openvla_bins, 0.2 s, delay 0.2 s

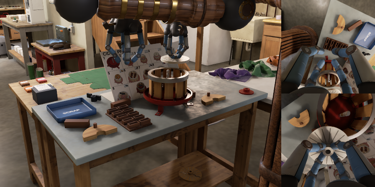R 187 -210 1573, 1 93 36, -80 -20 56, 27, tips 0 -23 178, 23 0 177, 0 23 178, -24 0 178. L -59 -141 1165, 1 94 35, -99 7 -15, 41, tips 0 30 179, 30 0 179, 0 -30 179, -30 0 178. Camera 605, -1 -94 -35

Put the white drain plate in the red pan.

114 139 95 128 128 128 17 128 128 128 128 128 128 128 128 128 128 128 128 128 128 128 128 128 128 52 128 128 128 128 128 128 128 128 128 128 128 128
